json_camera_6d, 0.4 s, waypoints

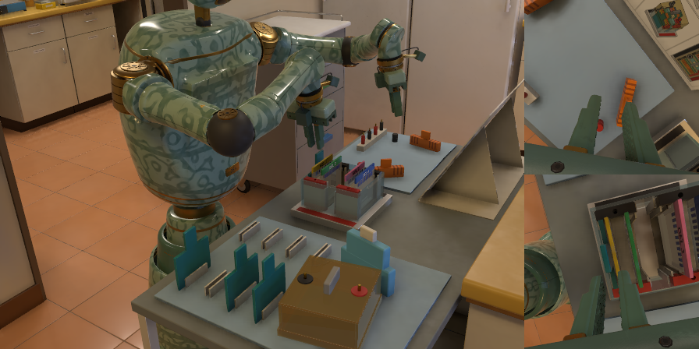R 133 -79 1406, 18 78 59, 82 22 -54, 15. L 373 -179 1572, 22 88 43, 2 43 -90, 24. Base. Camera 725, -5 -90 -43
{"right": {"position": [0.133, -0.079, 1.406], "rotation": [0.551, -0.580, 0.600, 0.815, 0.221, -0.535], "gripper": 0.015}, "left": {"position": [0.373, -0.179, 1.572], "rotation": [0.975, -0.209, -0.077, 0.021, 0.432, -0.901], "gripper": 0.024}, "base": [0.000, 0.000, 0.000]}

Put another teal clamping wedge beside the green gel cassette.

{"right": {"position": [0.063, -0.022, 1.275], "rotation": [0.551, -0.580, 0.600, 0.815, 0.221, -0.535], "gripper": 0.018}, "left": {"position": [0.372, -0.179, 1.572], "rotation": [0.975, -0.209, -0.077, 0.021, 0.433, -0.901], "gripper": 0.024}, "base": [0.000, 0.000, 0.000]}
